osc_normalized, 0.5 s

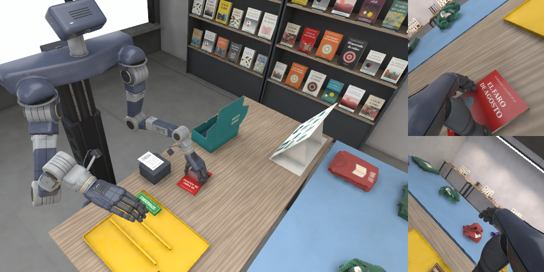R 572 -237 349, 40 14 -91, 85 31 42, 96, tips 15 -22 117, 21 116 118, 4 117 119, -13 118 115, -28 114 95. L 464 215 25, 2 -9 -100, -100 -2 -2, 81, tips 14 -2 126, 21 -95 126, 5 -102 124, -12 -108 121, -28 -101 104. Base. Camera 1010 -479 1088, -44 61 -66, 77 63 7

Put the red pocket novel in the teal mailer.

[0.000, 0.001, 0.000, 0.000, 0.000, 0.000, -1.00, 0.000, 0.000, 0.000, 0.000, 0.000, 0.000, 0.000, 0.000, 0.000, 0.000, 0.000, 0.000, 0.000, 0.000, 0.000, 0.000, 0.001, 0.000, 0.003, 0.002, -0.003, -1.00, 0.004, 0.083, -0.039, 0.001, -0.085, -0.037, -0.004, -0.064, -0.026, 0.000, -0.041, -0.022, 0.001, -0.045, -0.039, 0.000, 0.000, 0.000]
